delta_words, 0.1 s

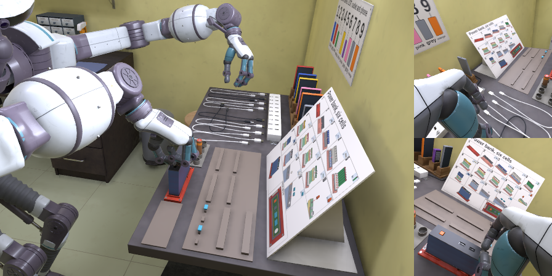R -63 477 676, 3 100 6, 98 -2 -19, 0, tips 24 44 133, 27 70 136, 9 55 84. L 116 408 1155, -21 95 -22, -73 0 68, 30, tips 21 -32 153, 30 -83 155, 6 -83 154. Base. Camera 578, 2 50 87, 100 -4 0

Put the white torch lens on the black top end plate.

R down 4t500502499i500498499m500500500 L right 0 close 1t500499500i500500500m500500501 B500500500
